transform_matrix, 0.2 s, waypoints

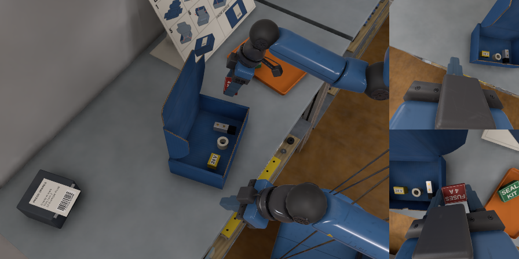R 530 -171 914, 33 7 -94, 23 -97 1, 54. L 408 208 962, 69 -3 -72, -2 -100 2, 0. Base. Camera 323 530 1818, 23 -48 -85, -92 -38 -4
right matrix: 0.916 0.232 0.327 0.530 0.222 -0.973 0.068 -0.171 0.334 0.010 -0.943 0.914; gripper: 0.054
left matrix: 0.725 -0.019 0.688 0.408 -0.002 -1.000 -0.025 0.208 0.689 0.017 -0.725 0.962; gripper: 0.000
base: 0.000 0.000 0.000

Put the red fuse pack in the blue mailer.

right matrix: 0.929 0.158 0.336 0.566 0.148 -0.987 0.055 -0.080 0.340 -0.001 -0.940 0.899; gripper: 0.048
left matrix: 0.716 -0.023 0.698 0.408 -0.009 -1.000 -0.023 0.207 0.698 0.010 -0.716 0.962
base: 0.000 0.000 0.001
